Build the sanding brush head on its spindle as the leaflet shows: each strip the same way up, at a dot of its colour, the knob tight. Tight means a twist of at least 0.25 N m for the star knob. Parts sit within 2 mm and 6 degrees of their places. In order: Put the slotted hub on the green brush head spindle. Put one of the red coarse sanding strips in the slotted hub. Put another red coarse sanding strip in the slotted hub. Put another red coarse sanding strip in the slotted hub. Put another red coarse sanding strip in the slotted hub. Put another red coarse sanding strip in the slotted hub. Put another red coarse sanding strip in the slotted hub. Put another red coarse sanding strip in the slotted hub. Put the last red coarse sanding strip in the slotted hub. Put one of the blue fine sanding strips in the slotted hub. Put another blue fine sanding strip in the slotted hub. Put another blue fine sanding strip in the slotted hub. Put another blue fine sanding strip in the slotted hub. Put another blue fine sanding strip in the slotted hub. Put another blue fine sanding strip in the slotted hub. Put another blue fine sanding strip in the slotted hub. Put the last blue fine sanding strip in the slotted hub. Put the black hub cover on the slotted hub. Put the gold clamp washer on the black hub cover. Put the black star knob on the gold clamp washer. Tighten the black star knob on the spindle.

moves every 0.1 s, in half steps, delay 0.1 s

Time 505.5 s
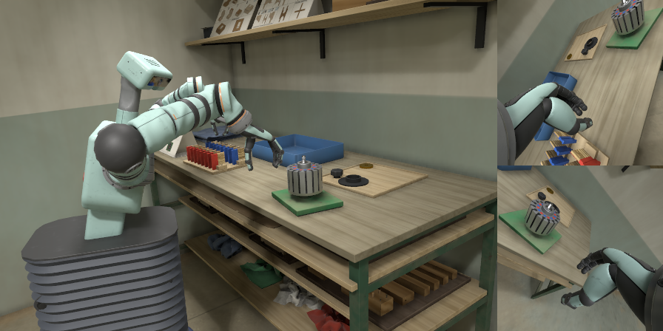C516 R498568488500600500597500526052t513507605i517572605m504572605e432537422 L457570628492600499400492499015t512474604i518447605m504447605e385546677

L464488525500530490500
L471486521501524492500e383384423
L479484520498516490500
L488492514499510494500
hold
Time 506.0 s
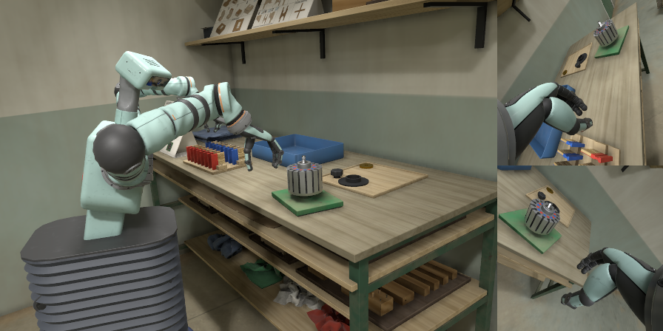C516 R498568487500600500597500526052t513507605i517572605m504572605e432537422 L451568633500600500402499518015t512474604i518447605m504447605e360526664

hold
hold
hold
hold
R500498498
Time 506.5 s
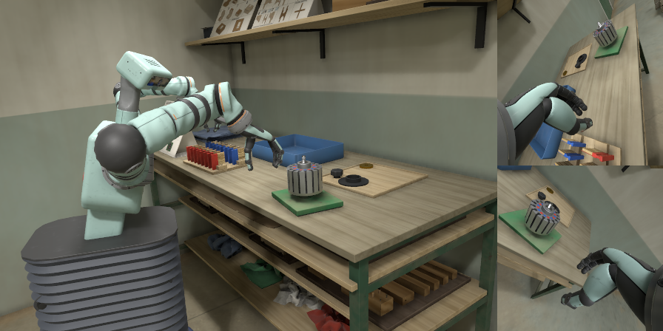C516 R498568488500600500597500526052t513507605i517572605m504572605e432537422 L450568634500600500402500518015t512474604i518447605m504447605e358526664

L498500500
R500498498
L498498498
hold
hold
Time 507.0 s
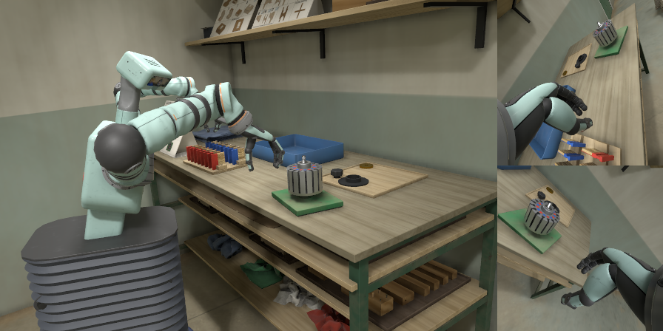C516 R498569487500600500597500526052t513507605i517572605m504572605e432537422 L450568634500600500402499518015t512474604i518447605m504447605e359526664

R496494501 L496494501
R496484501e500486500 L496484501500500498500e498486500
R496468499e496466501 L494470499e498470500
R493456497502500498500e496454501 L492456499e501460506
R492448499e500454500 L494448499e504460511
R496444501e506456501 L496446501e506464513
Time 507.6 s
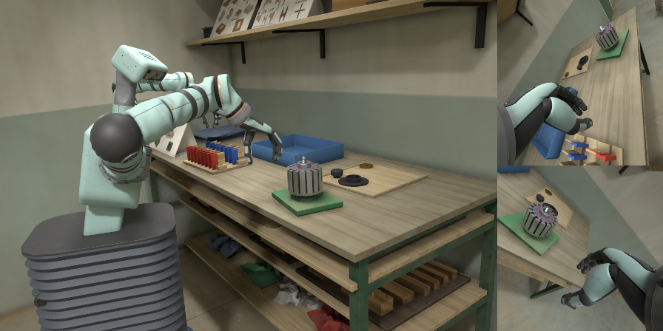C516 R498561487501600500597499526052t513507605i517572605m504572605e430528422 L450560634500600500402500518015t512474604i518447605m504447605e357517664

R500454500e508462501 L498454500e509472515
R500460500e508466499 L500460500e509478517
R500462500e506468499 L500464500e511486518
R498462500e506470499 L498462500e514496524
R498460500e508468499 L496460501e519510529
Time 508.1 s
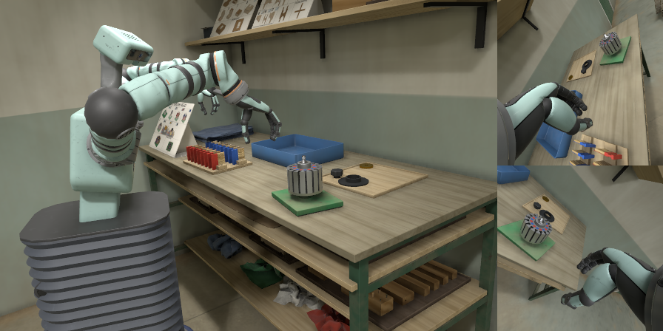C516 R498550487501600500597499526052t513507605i517572605m504572605e431520422 L450549633500600500402500518015t512474604i518447605m504447605e359512667

R498460500e506468501 L496462501e526522532
R498466500e506472501 L496466503e524518524
R500466500e508474501 L500464500e521504515
R500464498e508472501 L500464500e514490510
R500462500e508470501 L500462498e511478504
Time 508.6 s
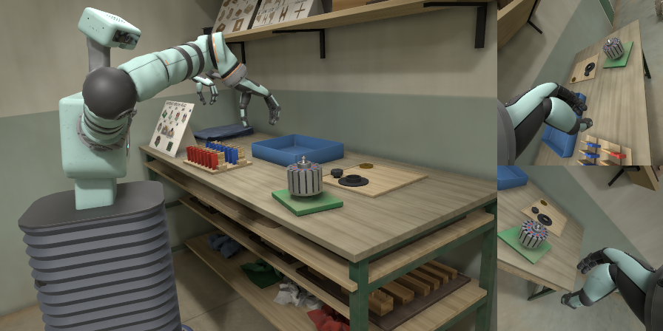C516 R498540487501600500597499526052t513507605i517572605m504572605e432511422 L450539634500600500402500518015t512474604i518447605m504447605e365514674

R498466500e509470503 L498466500e507472503
R498476500498500500500e506474501 L498476500e504474501
R500490500 L500490500e504484499
hold
hold
